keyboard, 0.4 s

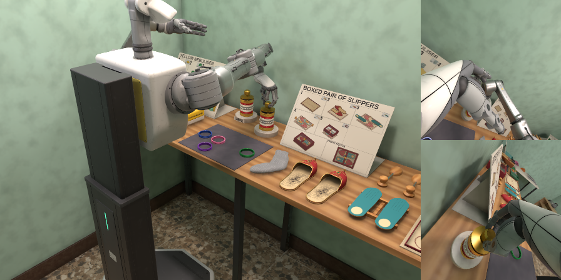R 272 696 1670, 0 100 0, 63 0 -77, 24, tips 15 31 134, 25 72 135, 7 71 135, -11 47 60. L -62 343 1677, 86 16 -48, -47 -13 -87, 104, tips 9 10 133, 25 -112 135, 6 -113 135, -11 -113 131. Base. Camera 857, 0 47 88, 100 1 0

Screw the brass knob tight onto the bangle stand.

R> s1 x14 thumb -1 -11 3 index 1 5 2 middle 0 7 3
